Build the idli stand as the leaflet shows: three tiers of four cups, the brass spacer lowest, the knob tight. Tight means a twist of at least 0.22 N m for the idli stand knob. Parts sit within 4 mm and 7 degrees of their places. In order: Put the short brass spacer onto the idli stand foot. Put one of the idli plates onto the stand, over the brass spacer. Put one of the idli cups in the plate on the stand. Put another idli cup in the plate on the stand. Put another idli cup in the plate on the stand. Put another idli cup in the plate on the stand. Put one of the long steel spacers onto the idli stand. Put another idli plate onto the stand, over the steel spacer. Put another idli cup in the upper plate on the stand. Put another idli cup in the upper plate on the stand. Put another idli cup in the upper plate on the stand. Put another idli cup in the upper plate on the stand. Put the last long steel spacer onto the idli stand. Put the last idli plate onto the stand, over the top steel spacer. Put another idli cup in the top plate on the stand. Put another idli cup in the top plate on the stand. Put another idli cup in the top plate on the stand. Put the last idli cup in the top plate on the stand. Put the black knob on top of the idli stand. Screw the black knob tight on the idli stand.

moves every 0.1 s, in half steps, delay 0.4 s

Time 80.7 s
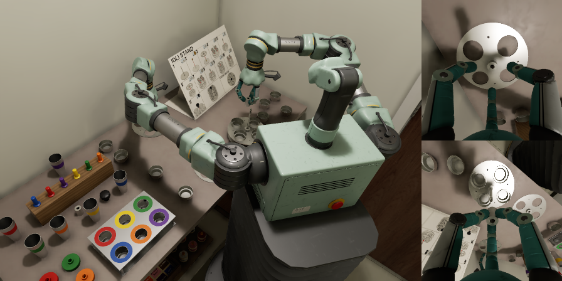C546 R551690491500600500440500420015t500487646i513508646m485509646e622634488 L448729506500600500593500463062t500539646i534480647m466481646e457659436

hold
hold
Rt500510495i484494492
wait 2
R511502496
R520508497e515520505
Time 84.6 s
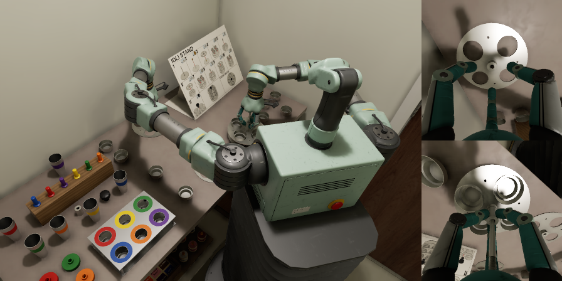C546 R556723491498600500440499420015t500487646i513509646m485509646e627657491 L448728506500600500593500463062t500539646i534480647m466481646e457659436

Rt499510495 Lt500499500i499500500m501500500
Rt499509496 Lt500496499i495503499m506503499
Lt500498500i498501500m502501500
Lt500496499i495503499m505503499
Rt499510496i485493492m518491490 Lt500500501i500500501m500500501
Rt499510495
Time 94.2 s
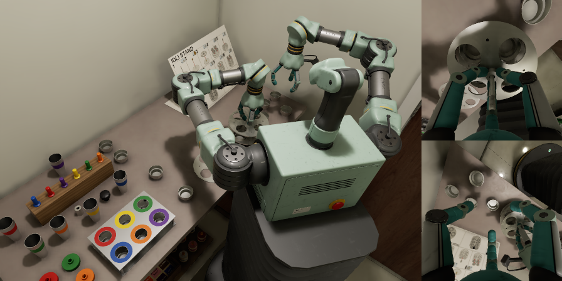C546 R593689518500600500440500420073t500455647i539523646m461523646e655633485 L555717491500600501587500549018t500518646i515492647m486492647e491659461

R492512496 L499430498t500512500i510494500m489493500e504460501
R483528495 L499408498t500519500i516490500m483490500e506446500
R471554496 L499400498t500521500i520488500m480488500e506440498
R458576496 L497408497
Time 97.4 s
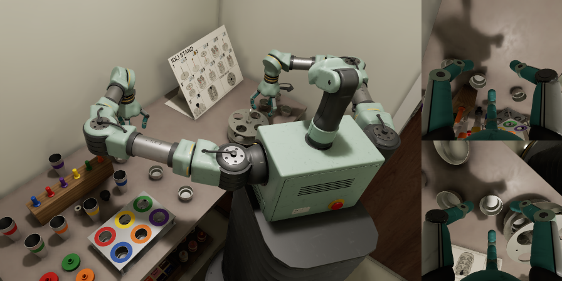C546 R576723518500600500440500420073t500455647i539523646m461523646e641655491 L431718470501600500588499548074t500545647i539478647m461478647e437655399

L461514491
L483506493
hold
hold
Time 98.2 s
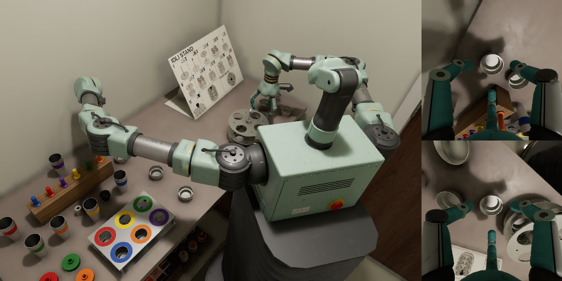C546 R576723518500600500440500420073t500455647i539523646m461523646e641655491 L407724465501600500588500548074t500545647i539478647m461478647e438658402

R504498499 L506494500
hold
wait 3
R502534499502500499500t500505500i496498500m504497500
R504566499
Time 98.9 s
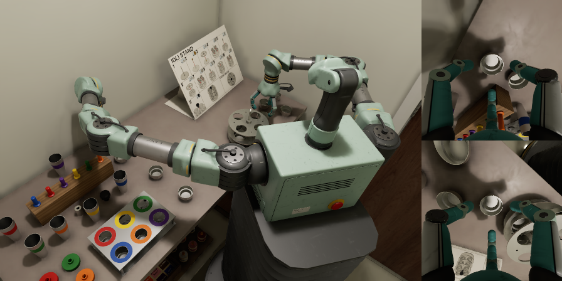C546 R576723518500600500440500420073t500455647i539523646m461523646e641655491 L408724465501600500588500548074t500545647i539478647m461478647e438658402

R504574499t500505500i496498500
R504556499t500505500i496498500m504498500
R502530499t500505500i496498500m504498500
Rt500505500i496497500m504498500
Rt500505500i496497500m504498500
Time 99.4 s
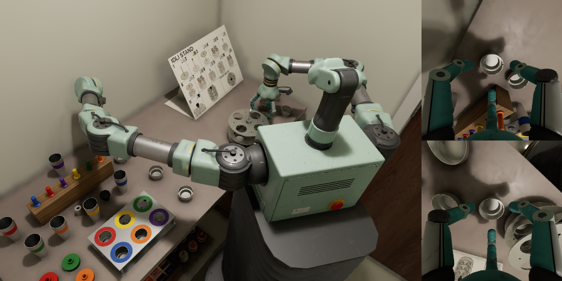C546 R577731518501600500440500420065t500460647i536521646m465520646e641660491 L408724466501600500588500548074t500545647i539478647m461478647e438658402

Rt500505500i496497500m504498500
Rt500505500i496498500m504498500
Rt500505500i496498500m504498500
Rt500502500i498499500m502499500
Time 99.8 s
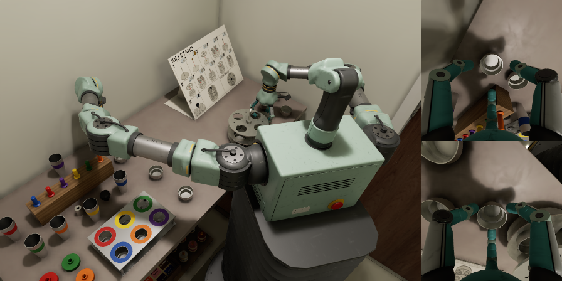C546 R577735519501600500440501420055t500466647i532518646m469518646e640663491 L408724466501600500588500548074t500545647i539478647m461478647e438657402

R504496499t500504498i494496498m506496498
R503482497t500508497i490494497m510494497
R503464497
R503434497t500507498
R505408496
R503386490
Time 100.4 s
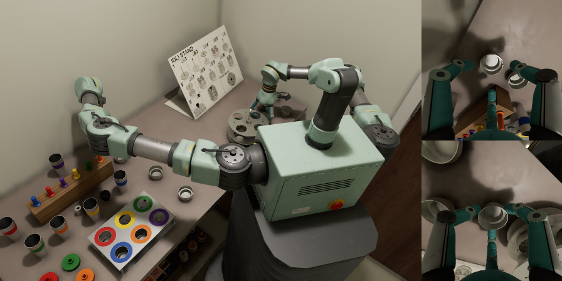C546 R577735519501600500440501420049t500469647i529517647m471517646e640662491 L408724466501600500588500548074t500545647i539478647m461478647e438658402

R496376478
R478388457
R461412440
R443444425
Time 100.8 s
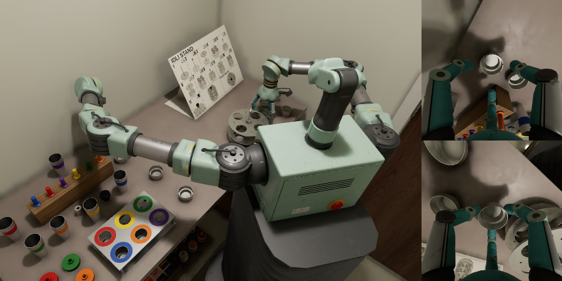C546 R577725518501600501440501420048t500469646i529517646m472517646e642655491 L408724466501600500588500548074t500545647i539478647m461478647e438657402

R437472420
R444494433
R461510450
R478512469
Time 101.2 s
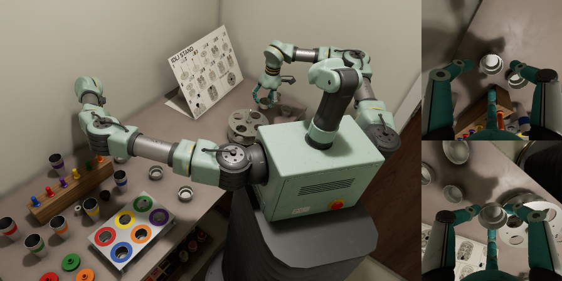C546 R573708512500600501440501420048t500469646i529517646m472517646e639645490 L408724465501600500588500548074t500545647i539478647m461478647e438658402

hold
hold
hold
R501498497
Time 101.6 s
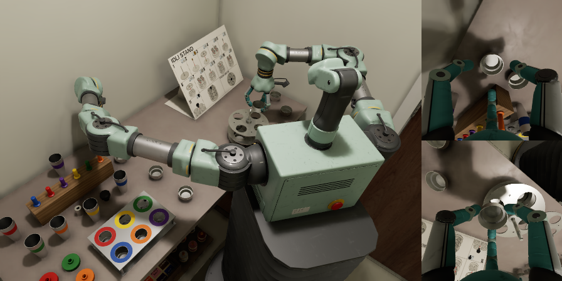C546 R564707502501600501440501420048t500469646i529517646m472517646e634646490 L408724465501600500588500548074t500545647i539478647m461478647e438658402

hold
R502508499
R502526499498500501500
R502538499
R501540497
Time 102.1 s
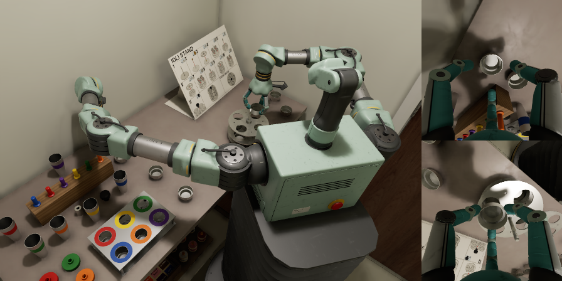C546 R563708501501600500440501420048t500469646i529517646m472517646e633646490 L408724466501600500588500548074t500545647i539478647m461478647e438657402

R501530497501500502500
R503520497
R504512499
hold
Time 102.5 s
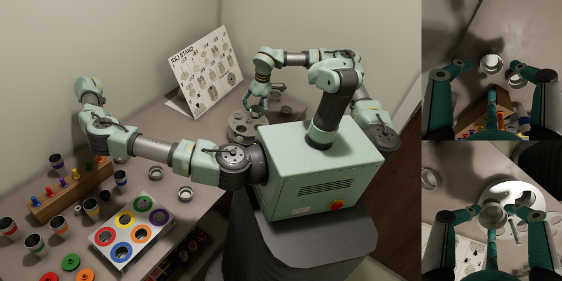C546 R563712501501600500440500420048t500469646i529517646m472517646e633649491 L408724466501600500588500548074t500545647i539478647m461478647e438657402

hold
hold
hold
Rt500503499i495497499m504497499 L502532499t500495500i495502500m505503500
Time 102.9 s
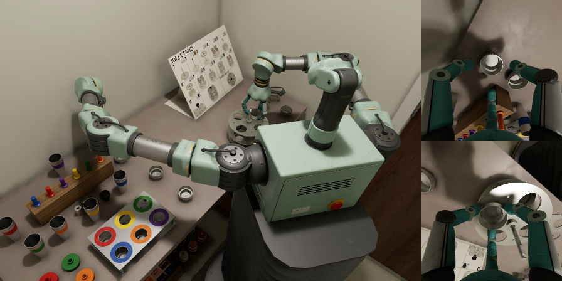C546 R563716501500600500440500420048t500469646i529517646m472517646e633652491 L408724466501600500588500548074t500545647i539478647m461478647e438657402

R503498497t500500501i499500500m501500500 L503562501
Rt500498500i501501500m499501500 L503570501501500502500t500495500
Rt500497500i502501500m498502500 L503554501t500494500i495503500m505503500
Rt500496499i503502500m497502500 L504528499t500494500i495503500m505503500
R503490497t500492500i507504500m493504500 L504510499t500494500i495503500m505503500
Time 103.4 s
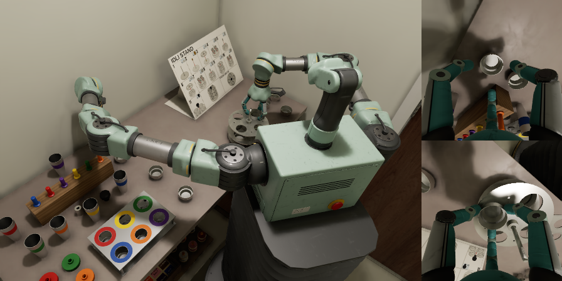C546 R563716501500600500440500420049t500469646i529517647m471517646e633652491 L408726466501600500588500548070t500543647i538478647m463479647e438659402

R503476497t500489500i508505500m492504500 Lt500494500i495503500m505503500
R502462499 Lt500494500i495503500m505503500
R506454506500498500500m496502500 Lt500494500i495503500m505503500
R512456515500496500500 Lt500498499i497502499m503502499
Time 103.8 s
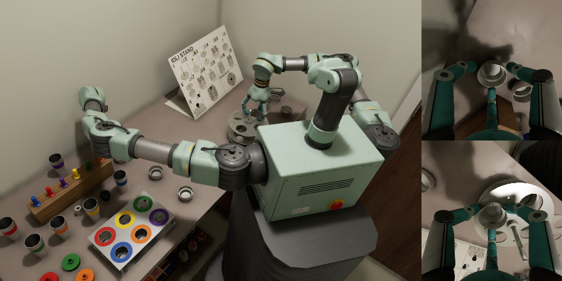C546 R563716501500600500440500420055t500465646i531518647m469519647e633652491 L408735466500600500588500548057t500536647i532481647m468482647e439663403

R529468539500492500500 Lt500495498i493504497m507504497
R544486563500490500500 Lt500492496i489507495m511506495
R558508592500490500500 L504482499t500491497i489506496m511506496
R563528609500488500500 L506466498
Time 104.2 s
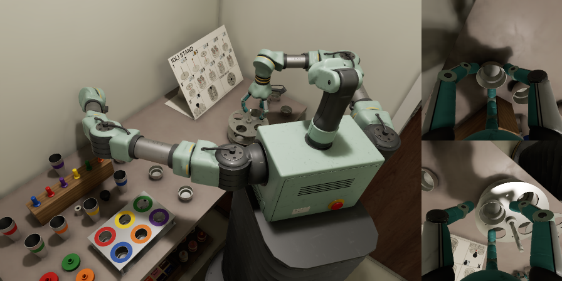C546 R564710502500600500441500419073t500455647i538522647m462522647e634648491 L408735466500600500588500548049t500531647i529483648m472484648e439663403

R560542621500488500500 L515452499t500492498
R553550625502488499500 L530448500
R548550623502490499500 L557446505500502500500
R540544613502490499500 L586446508
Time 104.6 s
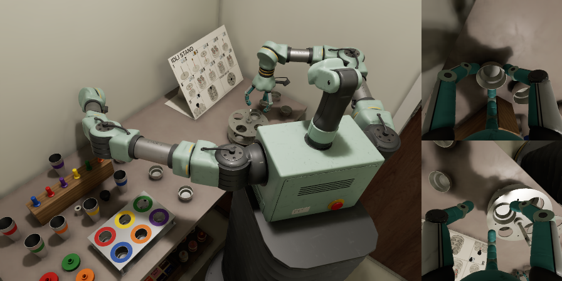C546 R570710512500600500445500417073t500455647i539523647m462522647e638647490 L408734466500600500588500548047t500531646i528484646m472484646e439662403

R532538588502488499500 L612448511
R524530561503488501500 L628450514500502500500
R516520533 L636452513
R509510514 L642456511499502498500
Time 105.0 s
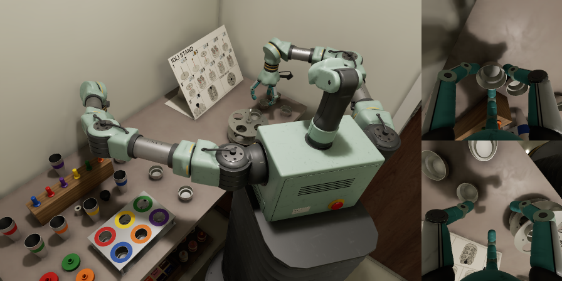C546 R578718534500600499451499413073t500455647i539523647m462522647e634652491 L415726467500600500588500547048t500531646i528484646m472484646e438658400

L644460510
L644464510499504498500
L643468508
L645470507
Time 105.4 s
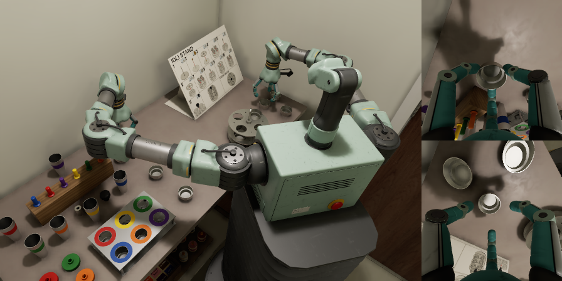C546 R581723542500600499455499411073t500455647i539523647m462522647e630655491 L432719469499600500589500547047t500531646i528484646m472484646e437656398

L647474507500502500500
L647476507500502500500
L647480507
L647482507502502499500
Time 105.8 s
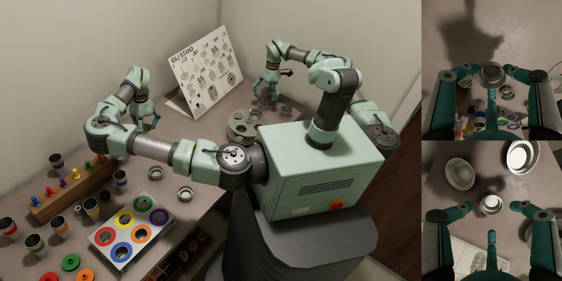C546 R581723543500600500455500410073t500455647i539523647m462522647e630655491 L455714471500600500589500545047t500531646i528484646m472484646e439654403

L648484504499504498500
L647484507
L647486507
L648486509500502500500
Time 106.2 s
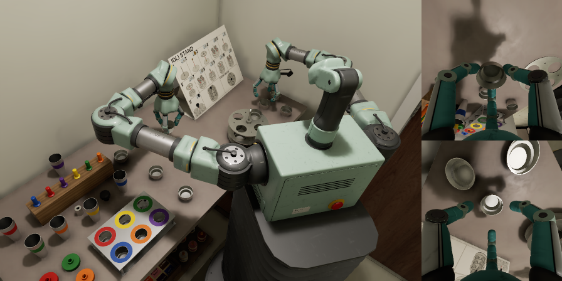C546 R581723543500600500455500410073t500455647i539523647m462522647e630655491 L478711473499600500590500544047t500531646i528484646m472484646e443653414

L648488511
L646488511502502499500
L647488513
L645488514499502498500
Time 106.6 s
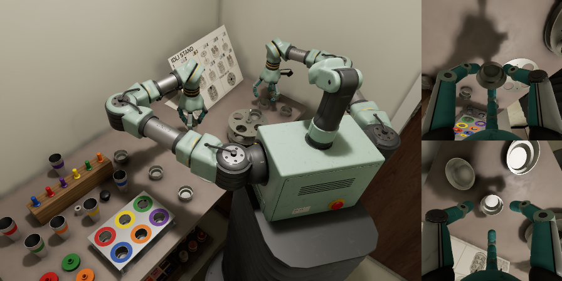C546 R581723543500600500455500410073t500455647i539523647m462522647e629655491 L501709475500600500590500543047t500531646i528484646m472484646e451653429

L637490515500504500500
L624494515
L600500511
L573506508
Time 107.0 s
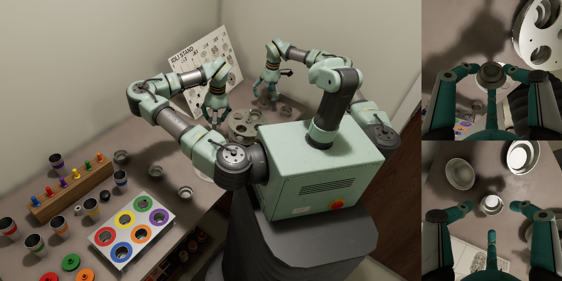C546 R581723543500600500455500411073t500455647i539523647m462522647e630655491 L524707477500600500591500542047t500531646i528484646m472484646e465653445

L542506504501502497500
hold
hold
L501498497
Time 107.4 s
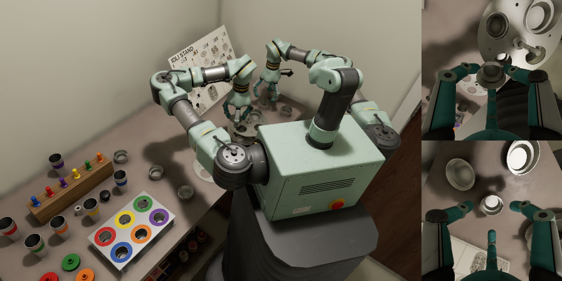C546 R581723543500600500455500410073t500455647i539523647m462522647e630655491 L543707480499600500591501541047t500531646i528484646m472484646e479653455

L501498497500500500500
hold
hold
hold
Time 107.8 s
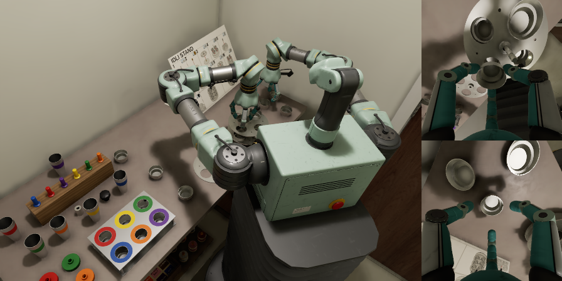C546 R581723543500600500455500410073t500455647i539523647m462522647e630655491 L547708480500600500592500540047t500531646i528484646m472484646e481654456

L497498497
hold
hold
hold
hold
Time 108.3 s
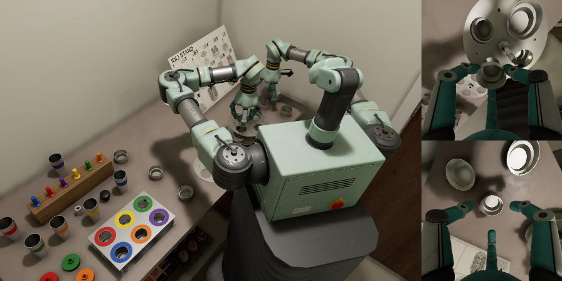C546 R581723543500600500455500411073t500455647i539523647m462522647e630655491 L547708480500600500592500540047t500531646i528484646m472484646e481654456

R501498496 L501518496
L500536494
L500544494
L499538496
L499526496
